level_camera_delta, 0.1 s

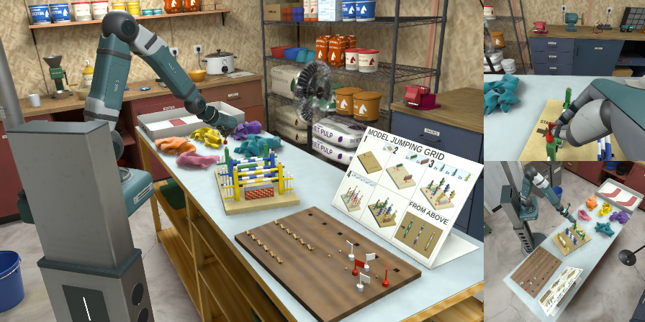R -96 476 1481, -11 80 59, 99 8 8, 0, tips 15 39 124, 17 51 125, 7 45 63. Base. Camera 684, -3 37 93, 100 7 0

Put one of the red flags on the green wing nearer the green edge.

R500502500501501500501t503510497i500496499m500500500 B500500500
